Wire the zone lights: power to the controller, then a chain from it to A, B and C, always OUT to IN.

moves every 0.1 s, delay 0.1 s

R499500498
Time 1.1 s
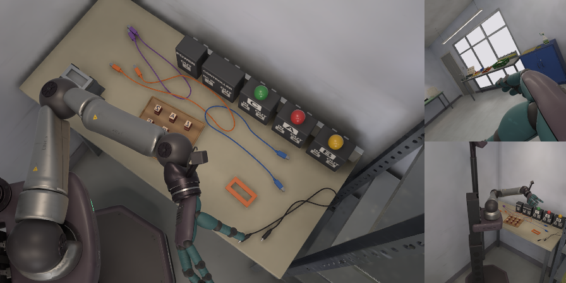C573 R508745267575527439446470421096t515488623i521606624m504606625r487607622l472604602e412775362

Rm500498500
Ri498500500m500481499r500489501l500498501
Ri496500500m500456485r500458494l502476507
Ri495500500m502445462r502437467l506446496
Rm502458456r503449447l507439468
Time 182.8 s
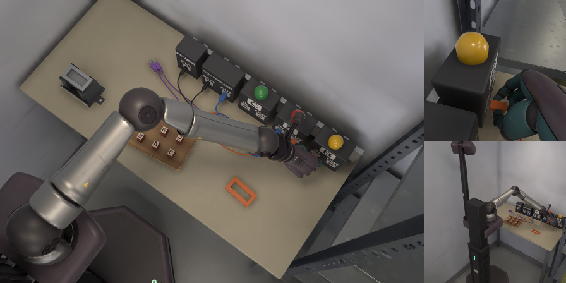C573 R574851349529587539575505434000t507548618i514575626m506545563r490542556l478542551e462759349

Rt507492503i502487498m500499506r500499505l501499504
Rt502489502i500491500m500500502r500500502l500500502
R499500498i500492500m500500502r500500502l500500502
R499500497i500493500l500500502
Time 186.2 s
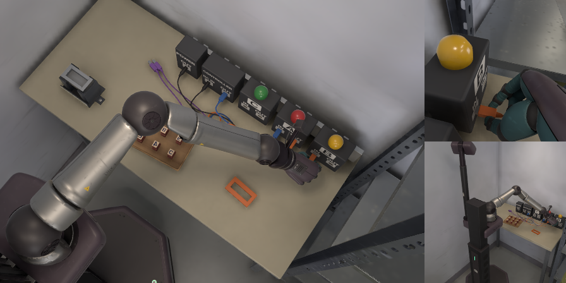C573 R574851343529587539575505434002t515535624i518559625m507545564r490542557l478541552e465756345

R499498508r500500499l500500499
R500499508t507538478l500500499
R500499508t507538479i509459474
hold
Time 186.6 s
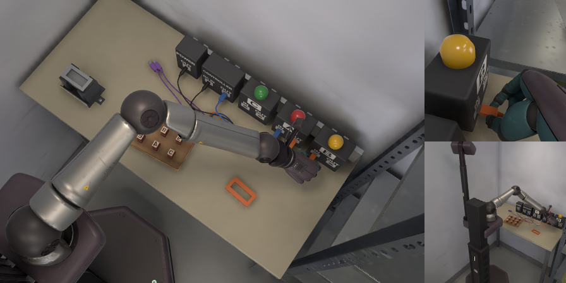C573 R574851344529588539574505433000t514537623i516560626m507545563r490543556l478541551e464757347

hold
hold
R501499508t508535480i510457473
R501499510
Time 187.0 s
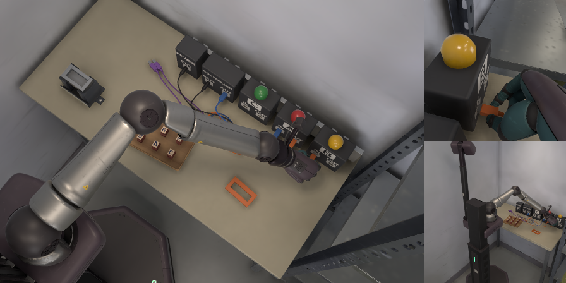C573 R574851345529588539574505433000t513538623i515561626m507545563r490543556l478542551e463758347

R501499512
R502499515
R502499516
R502499516501499500500t510533482
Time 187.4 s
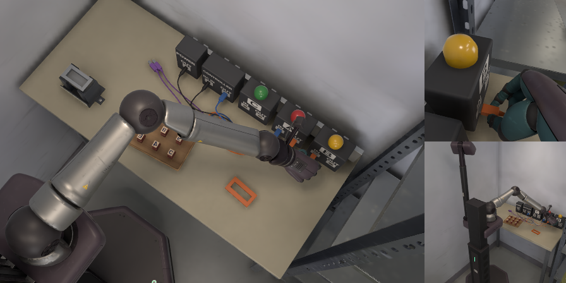C573 R574851345529588538574505433000t512539622i515562626m507545563r490543556l478542551e463759348

Rt509535480i510456474
hold
hold
hold
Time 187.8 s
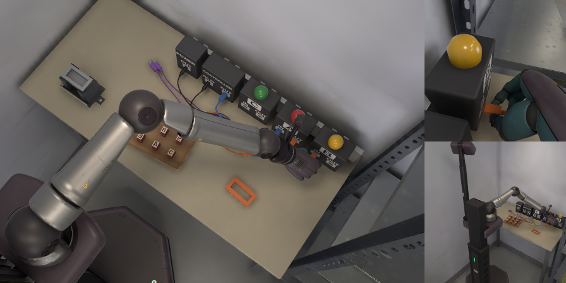C573 R575851346529588538573505432000t509542621i515565626m507545563r490543556l478542551e462760349

hold
R501499512
R501499513
R501499515
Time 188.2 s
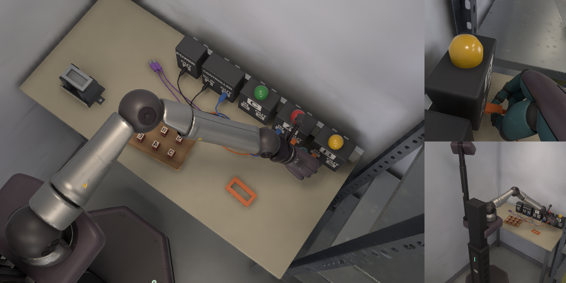C573 R575851347529588538573505432000t509544621i515566626m507545563r490543556l478542551e462760349

hold
R500499513t511530482
hold
hold
